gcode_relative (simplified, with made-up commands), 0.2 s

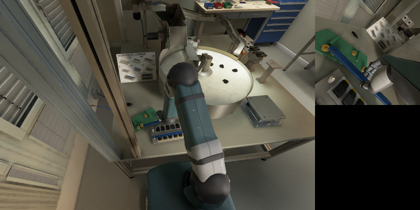R 517 104 88, 4 -3 -100, 97 25 3, 12, tips 16 33 124, 24 60 125, 7 60 125. Base. Camera 15 167 919, 62 -5 -79, -8 -100 0

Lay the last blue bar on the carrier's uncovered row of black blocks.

G91 G1 X-20.6 Y-33.4 Z4.1 A0.6 B-0.1 C-4.5 S0.0
